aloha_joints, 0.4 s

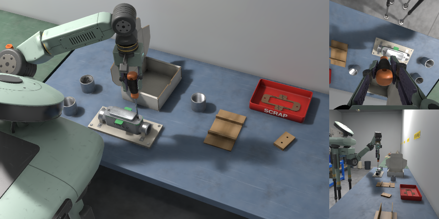R joints -60 120 56 108 48 107 98, 570 -46 241, 0 0 -100, -30 95 0, 31. Torso joints 590. Base. Camera -342 -640 1249, 61 32 -72, 43 -90 -5
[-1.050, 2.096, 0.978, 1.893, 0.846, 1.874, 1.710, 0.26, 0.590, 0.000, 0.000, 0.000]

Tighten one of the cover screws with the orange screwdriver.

[-1.051, 2.101, 0.976, 1.896, 0.843, 1.869, 0.784, 0.00, 0.589, 0.000, 0.000, 0.000]
